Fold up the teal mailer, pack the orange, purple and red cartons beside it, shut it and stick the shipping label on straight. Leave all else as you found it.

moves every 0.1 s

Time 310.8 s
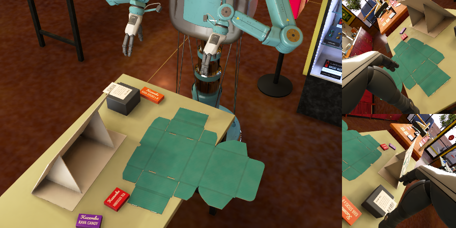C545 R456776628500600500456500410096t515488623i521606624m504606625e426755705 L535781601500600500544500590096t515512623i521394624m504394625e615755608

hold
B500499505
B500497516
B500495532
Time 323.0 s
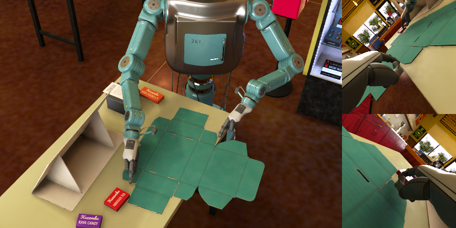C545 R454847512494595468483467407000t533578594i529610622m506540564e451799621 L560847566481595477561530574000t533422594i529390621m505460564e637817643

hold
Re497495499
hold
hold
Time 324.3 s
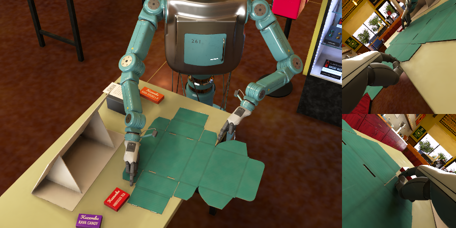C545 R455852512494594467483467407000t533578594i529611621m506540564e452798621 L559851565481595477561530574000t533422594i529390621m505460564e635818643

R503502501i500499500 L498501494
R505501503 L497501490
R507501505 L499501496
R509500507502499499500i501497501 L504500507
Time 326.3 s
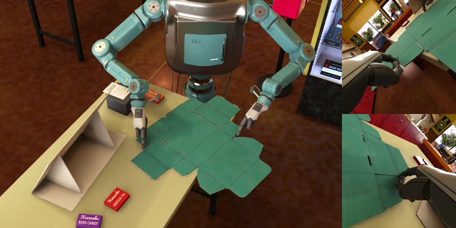C545 R462848562499599490495490401000t533578594i529609622m506540564e418798648 L580852572481595475557531576000t533422594i528392622m505460564e651811656

R499497532509495499500 L506500489i500499500
R499497529509496500500 L503500489i500498499
R499498524508496500500 L502500489500499500500i500499499
R500498521507496500500 L501500490
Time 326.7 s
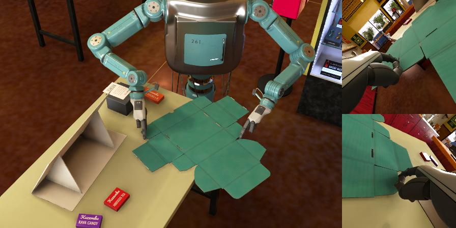C545 R462846575500600501501501400000t533578594i529610621m506540564e413793654 L582852568481595475556532577000t533422594i529390621m505460564e651811654

R499499517506497500500 L500500492
R499500512504498500500 L499500493
R500500506503499500500
Ri499497502
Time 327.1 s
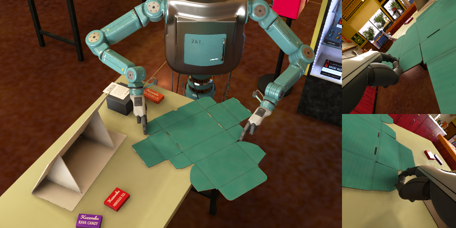C545 R462846581500600506504506400000t533578594i529610621m506540564e411791656 L582852565481595475556532577000t533422594i529390621m505460564e650811652

hold
hold
R499501506502499500500i499496501 L499500496
R499500513504498500500i500495501 L497500492
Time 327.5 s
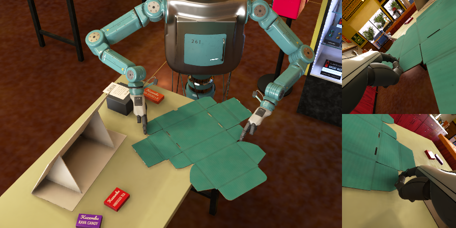C545 R462845582500600507505507400000t533578594i528610622m506540564e411791656 L582852565481595475556532577000t533422594i529390621m505460564e649811652

R499499519506497501500i500495501 L496500489500499500500
R500498522507497501500i500497501 L494500487
R501498525507496501500 L492500484
R502498527508496501500i500497501 L490500483499500500500
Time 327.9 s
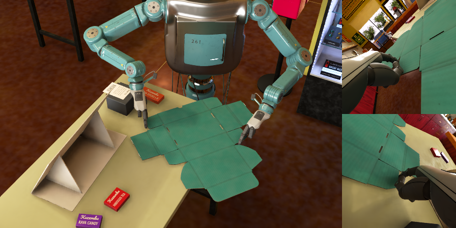C545 R462844591498599515509515402000t533578594i528610621m506540564e408788660 L579852559481595475555531577000t533422594i529390621m505460564e645812647

R503498528508496501500 L489500482499499500500
R505498528509496501500 L487500482
R506498525509495501500 L485500482
R506498522509495501500 L485500482
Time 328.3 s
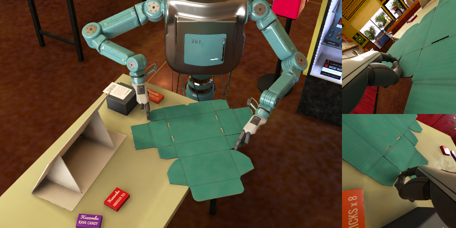C545 R464842603496597525515525404000t533578594i528610621m506540564e406785662 L574852551482595474554532578000t533422594i529390621m505460564e638814641

R505499518508496501500i501496501 L485500482
R505499514507496501500 L485500483499499500500
R505499510507497501500i501496501 L485500485
R505500508507497501500 L486500486
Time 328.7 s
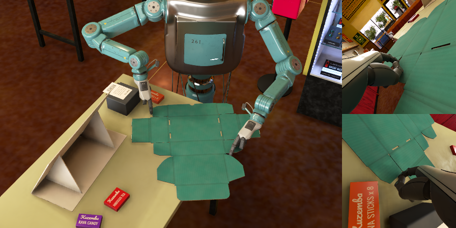C545 R466841610493594533520534408000t533578594i529609621m506540564e407785662 L568852544482595473554532578000t533422594i529390621m505460564e631814635

R504500506506497501500i501497501 L487500487
R503500505505497501500i501497501 L488500489
R501501503505498501500e502499494 L489500491500499500500
R500501502505498501500 L491500493
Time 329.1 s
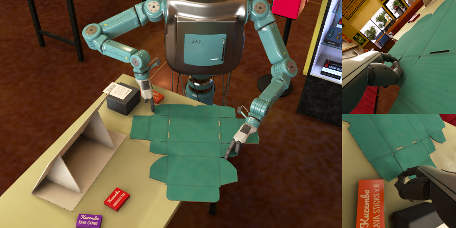C545 R467840612491592538522540411000t533578594i529608621m506540564e407785660 L563852539482595473553532578000t533422594i529390621m505460564e625814631

R498500503 L499499496
R497497504 L508495498
R497484503 L509481499
R499468500i499502500 L505468499
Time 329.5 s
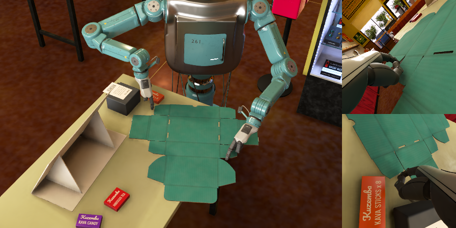C545 R466837614489591541523542412000t533578594i529606622m506540564e407783660 L564849538482595473553532578000t533422594i529390621m505460564e626812630

R500461499i499503499 L502461500
R499463500 L502463500e509485493
R499476500i500502499 L501476500
Ri500501500
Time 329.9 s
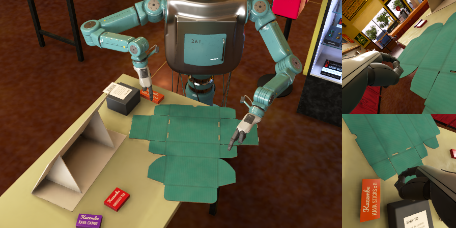C545 R466823614489591541523542412000t533578594i529609621m506540564e406779659 L565835538482594473553533578000t533422594i529390621m505460564e629807627

hold
hold
R501500499 L501500499
R504500496 L505500498 B498499498
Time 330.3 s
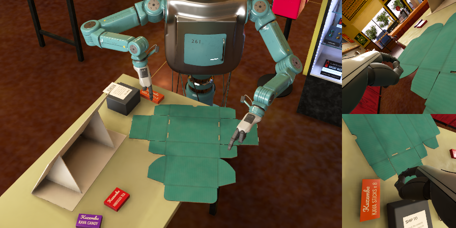C545 R466823614489591541523542412000t533578594i529610621m506540564e407779658 L565835538482595473553533578000t533422594i529390621m505460564e629807627

R508500492500499500500 L511500497500499500500 B496497494
R512500489500498500500 L516500496500498500500 B494495490
R514501485500497500500 L521500494500497500500 B491493487
R517501483500497500500 L524500492500497500500 B490492486
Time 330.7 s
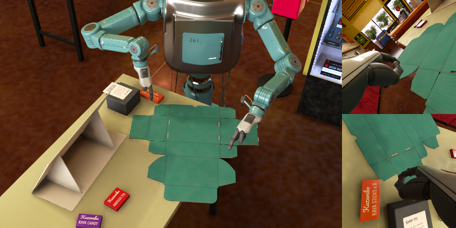C545 R466823614489590541523543413000t533578594i529610621m506540564e407782657 L565835538482595473553532578000t533422594i529390621m505460564e627806628

R517499483499497500500 L524500493500497500500 B490492486
R516500484499498500500 L523500493500497500500 B491493487
R513500487500498500500 L519501495 B493494489
R509500492 L512500497500499500500 B495496493
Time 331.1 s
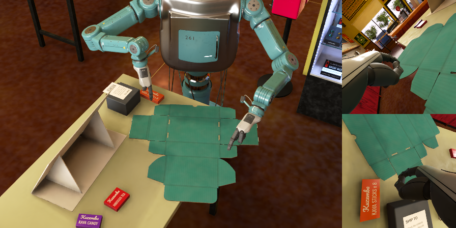C545 R465823614490591541523542412000t533578594i529610621m506540564e407785658 L564835538482595473553533578000t533422594i529390621m505460564e624805630

R504500496500499500500 L506500498
hold
hold
hold
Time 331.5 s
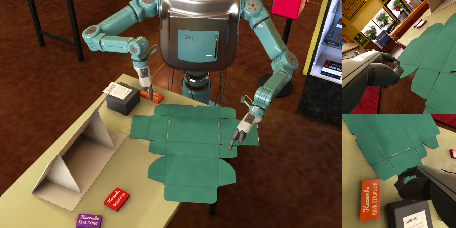C545 R466823614489591541523542412000t533578594i529610621m506540564e408786657 L565835538482595473553532578000t533422594i529390621m505460564e624804630

hold
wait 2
L500500500t500501502
Lt499514515i496501501m500500502
Lt495541529i492502502m500499505
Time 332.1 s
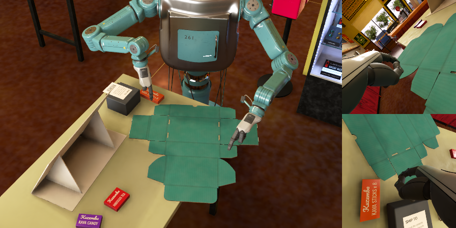C545 R466823614489591541523542412000t533578594i529610621m506540564e408786657 L565835538482595473553532578000t533424598i528390621m505460564e624804630

Lt489568529i491504503m501500506
Lt487568517i492504502m501498507
Lt488548503i494503501m501497506
Lt492530496
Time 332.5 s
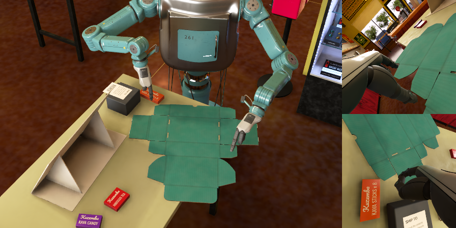C545 R466823614489591541523542412000t533578594i529610621m506540564e408786657 L565835538482595473553532578056t520497627i517394624m506458572e624804630

hold
Li499500500
Rt500499502 Lt499503499
Rt499487515i496499501m500500501
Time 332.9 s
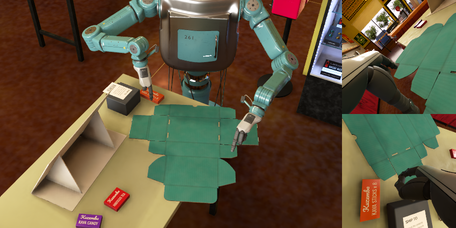C545 R466823614489591541523542412000t533578595i529610621m506540564e408786657 L565835538482595473553532578071t516512623i515394624m507456574e624804630

Rt495461529i492498502m500501505
Rt489435529i491497502m501501506
Rt486427515i492496502m501502508
Rt487447502i494497501
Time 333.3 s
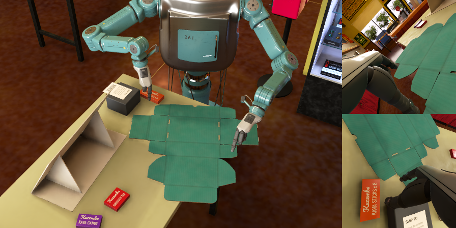C545 R466823614489591541523542412041t523519628i519607623m506541570e408786657 L565835538482595473553532578072t516512623i515394624m507456574e624804630

Rt492469495m500502504
hold
hold
R500499483497501499500t499507501i499496502 L500496499501498499500t500496501i500505501
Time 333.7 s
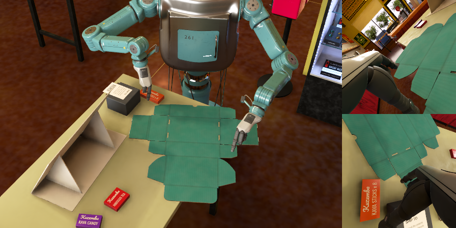C545 R466823614489591541523542412071t516488623i516606624m506543574e408786657 L565835538482595473553532578072t516512623i515394624m507456574e624804630

R501498467494501499500t500515502i500490502 L500493497502496499500t500490502i500510502
R501500459492502499500t500515499i500489501 L500495493503495499500t500489501i500511501
R501504459491502499500t500512494i500490500 L501499492503495499500t500488500i500513496
R501507459491502498500t500510488i500494498 L500503493503496499500t500490495i500512491
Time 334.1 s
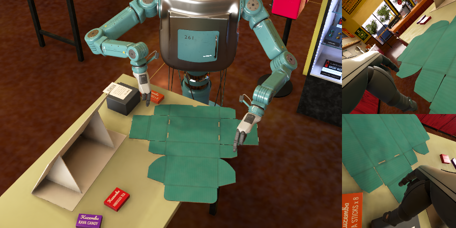C545 R466823598492594532521533408048t515505623i515592626m506543574e412787652 L565833536485596476549529583052t516500625i515408625m507456574e622803628

R501508459492502498500t501511484i500492490 L500506493502496498500t499490489i500512484
R501509459492502499500t500505491i501488483 L500507493503495498500t500488483i501509486
R501510459491502499500t500505493i501490484 L500508494503495499500t500493489i500503493
R501511460491502498500t500506497i500498502m500500499 L501508495502495499500t500495492i500502497
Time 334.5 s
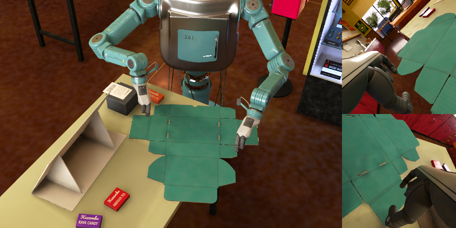C545 R467827580495598521519522404031t516515609i516578610m506543574e417790647 L565836533488597479544524587031t516486610i516422608m507456574e618803626

R501511460491502498500t500501498i499502501m500501500 L500509496502495498500t499499500i500501500
R501512460491502499500t500501500i500497497 L500509497503495499500t500494499i501507498m500500498
R501513460492502499500t500507499i502488490m500500498e516503488 L500509497503496499500t500499500i500501500m499500500
R502514461492501499500t500500499i500500496m500500501e516503488 L500509497503496498500t501494497i501505498m500500499
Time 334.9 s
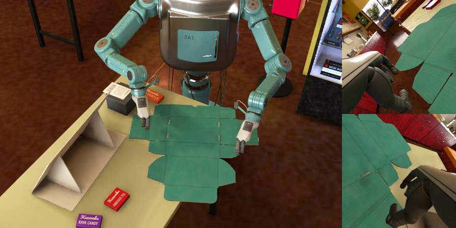C545 R467832563498599510517511402025t516519607i516574608m506544574e424792642 L565840532491598482538520590025t516482608i516426607m506456573e615803625

R502515461491501499500t500502499i500498498m500499500 L499509498502495498500t501501498i500497500m500500501
R501518462491502498500t500496500i499505501m500500501 L500510498502495499500t500502499m500500501
R501519463491502498500 L500510499503495499500
R501524467491502498500 L500509499503495499500
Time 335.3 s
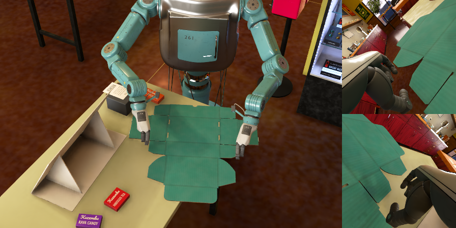C545 R468838547500600499515499401027t516518606i516576608m506543574e433794637 L565844531495599485532516594028t516483607i516423607m506456574e612804624

R501528473492502499500 L500508499502496499500
R500520484494501500500 L500506499501498499500
L500502500501499499500
hold
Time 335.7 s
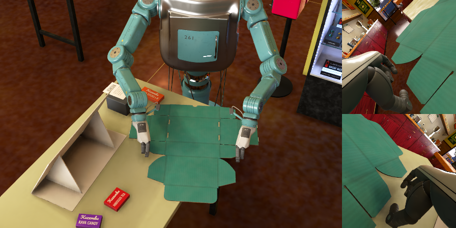C545 R468846539501600491513491401028t516517607i516577608m506544574e438797635 L565846531496599487528513595028t516483607i516423607m506456574e610804623

hold
R500503500 L500504500
R500506500 L500506500
R500508500 L500508500
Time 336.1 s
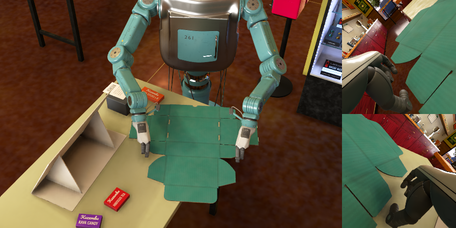C545 R468847539501600490513490401028t516517607i516577608m506544574e438798635 L565848531497599488528513595028t516483607i516423607m506456574e610804623

R501507500 L499507500
R503504500 L497504500
R505501499 L495501500
R507501499 L493500500
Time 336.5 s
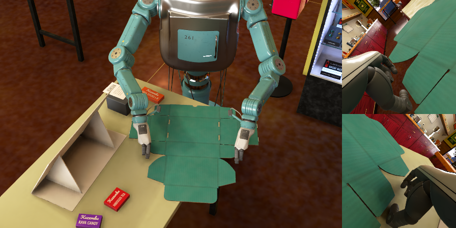C545 R469849539501600490513490401028t516517606i516577608m506544574e440798635 L564849531497599488528513595028t516483607i516423607m506456574e608805623

R507501499 L494500501
R505499500 L496497501
R503496500 L497495500
R503493500t503499500 L498493499t503500499
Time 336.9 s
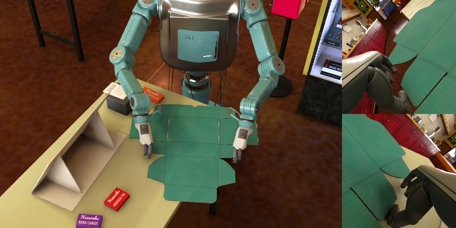C545 R470848539500600491513491401028t514517607i516577608m506544574e440798635 L563849531497599488528513595028t514483607i516423607m506456574e608805623

R503491499t504499500 L497492500
R504491499 L497491500t504500499
R505490500t505500500 L496490500t504500500
R506488500 L494488501501500500500
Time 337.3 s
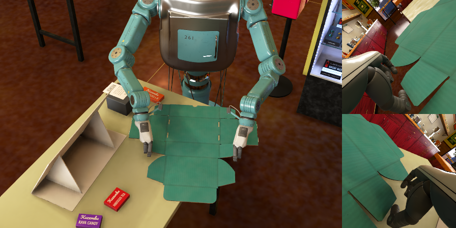C545 R471845539500600490513490401029t514517607i516577608m506544574e439797634 L563845531497599488529513595028t514483606i516423607m506456574e608804622

R508487499t505500500 L493487501t505500500
R510486499t505500500 L490486501
R513485499500500499500 L488485501501500500500
R516485499500499499500t506500500 L484485501502501500500t506501500
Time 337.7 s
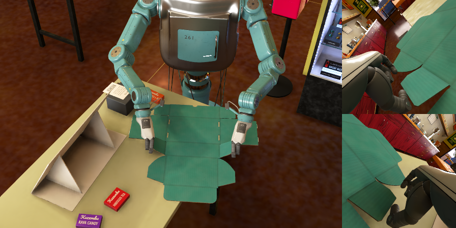C545 R473839538500600490514490401028t514517607i516577608m506544574e440795633 L560839532497599489529511595028t515483606i516423607m506456574e607801621

R520486499500497499500 L481486502502503500500
R524488498500495498500e508492494 L477489502501505502500
R528491498500493497500t506499500 L474492502501506503500
R531497498500492496500t506499500 L471497503501507504500
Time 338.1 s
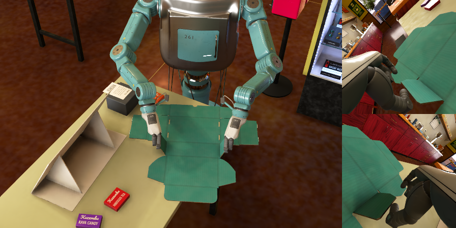C545 R480833538503599490519490402028t516518606i516577608m506544574e443792631 L553833532495599491534510593028t517483607i516423607m506456574e603798618

R530500498499493494500 L471498502500508506500
R529500498498493493500 L471499503499508507500t500501500
R527503499498493494500t497500500 L473503503499507507500t499500500
R526507498498492494500t495500500 L474509503500507506500t498500500
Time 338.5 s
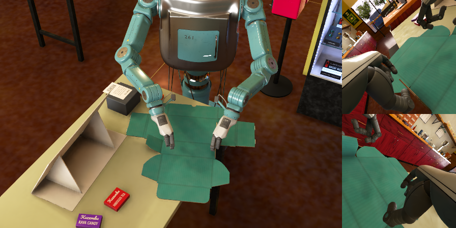C545 R494833537513599490530486405028t521517607i516577608m506544574e448794629 L539833534485599492544514589029t520484607i516423607m506456574e597799618

R524511498498492494500 L476512503500508506500t498500500
R521514499498493494500 L479514503499508506500t498500500
R518516500499494494500 L483516502499506506500t498500500
R513517500499496496500 L487517501499504504500
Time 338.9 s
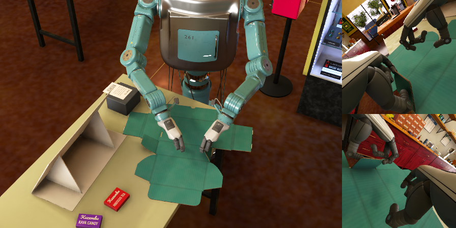C545 R504839537523597490538481409028t516517607i516577608m506544574e454796629 L530839535476597494552519583029t516483607i516423607m506456574e592801619

R509517499499498498500 L491518501
R506515499 L495517501
R504513500 L497514501
R502508500 L498508500500500500500
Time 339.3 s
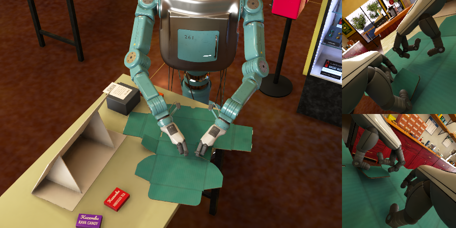C545 R507845537525596489539480410028t516517607i516577608m506544574e458799629 L527845535474596494553520582028t516483607i516423607m506456574e589803619

hold
L500501500
hold
hold
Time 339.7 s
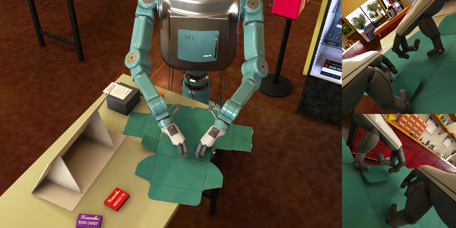C545 R507846537525596489539480410028t516517607i516577608m506544574e458799629 L527846535474596494553520582028t516483607i516423607m506456574e589803619

R497480505501502502500 L503480504500498499500e515497498
R493460511501504503500 L508460510500496498500
R488454521501505503500e462490506 L515454519500495497500
R483462530501505503500 L522463526500494496500
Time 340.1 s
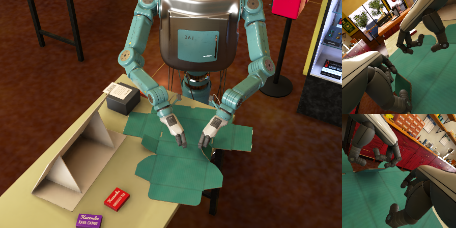C545 R504833541521597489536482408028t516517607i516577608m506544574e448797631 L530833539477597492550518585028t516483607i516423607m506456574e598802619

R478473536501505503500 L528473532500494496500
R476481541501505503500 L531480536500495497500
R475488544502505504500 L532488539501495497500
R474494545502505504500 L533495540501495497500
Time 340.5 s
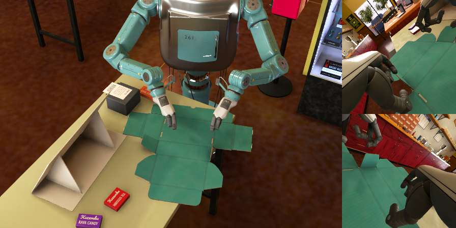C545 R494824558515598488529484406028t516517607i516577608m506544574e431797639 L543824554483598490544517588028t516483607i516423607m506456574e614804625

R473501544502505503500 L534501540501495496500
R473507544502505503500 L534506539501495496500
R474513544502505504500 L532512538501495497500
R475518543502505504500e473500532 L532518537501495497500
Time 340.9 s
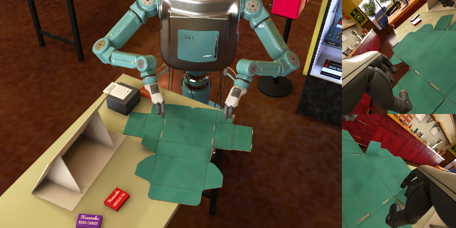C545 R483826576509599488522487403028t516517607i516577608m506544574e418798651 L557826570488599489537515592028t516483607i516423607m506456574e629807636

R477525539502505503500 L530525535501495496500
R479532535502505503500 L526531531501495496500
R485540526502505504500 L519540523501495496500
R490542518501505504500 L513543516500495497500
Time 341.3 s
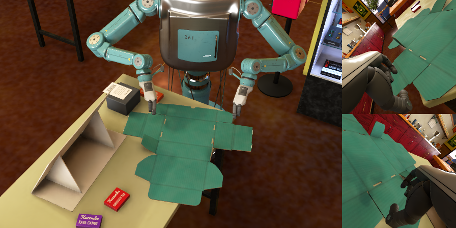C545 R474839591503599490515489402028t516517607i516577608m506544574e410800664 L568839583494599489531512594028t516483607i516423607m506456574e639810649

R495529509 L507529508500497498500
hold
L500501500
hold
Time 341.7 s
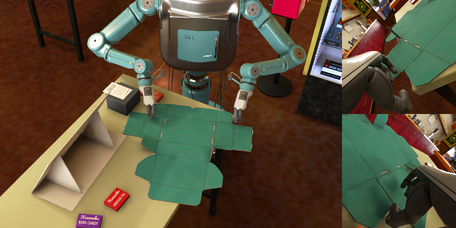C545 R472846593501599490513490401028t516517607i516577608m506544574e410803667 L570846586496599489529512595028t516483607i516423607m506456574e640812653

hold
hold
R497501503500503500500 L495501493501503500500
R493502507500506500500 L490501486501505499500
R491503508500507500500 L488501484501507499500
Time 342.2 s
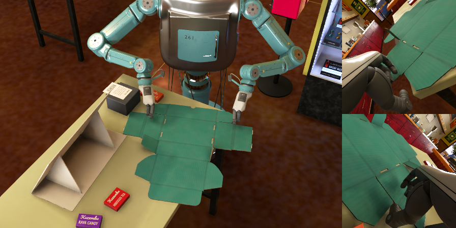C545 R471846595501599490509490401028t516517607i516577608m506544574e410803668 L568847583497599490532511594028t516483607i516423607m506456574e638812651

R492503508500507500500 L488502486501507500500
R496505505 L493505491501504500500
R500508502 L496507496
R503506500 L497506500
